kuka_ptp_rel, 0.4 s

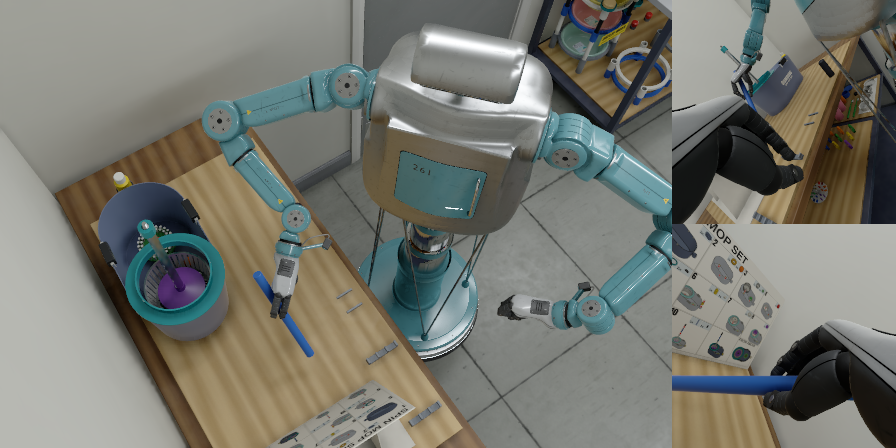R joints 57 67 -93 123 -14 -55 89, 466 -277 239, 45 -7 -89, 89 15 43, 14, tips 15 32 125, 22 62 126, 4 60 125. L joints 12 72 -40 110 125 -50 -88, 300 241 208, 1 -34 -94, -7 94 -34, 2, tips 15 -34 124, 16 -59 125, 6 -44 74. Torso joints 466. Base. Camera 956 50 1775, -43 -16 -89, -31 95 -2

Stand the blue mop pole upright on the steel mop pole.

R: PTP_REL {A1 0.26, A2 0.47, A3 0.06, A4 -0.27, A5 0.29, A6 0.60, A7 -0.97}
R: GRIP(0.2)
L: PTP_REL {A1 -0.01, A2 0.03, A3 -0.02, A4 0.10, A5 -0.05, A6 0.08, A7 0.06}
L: GRIP(2.3)
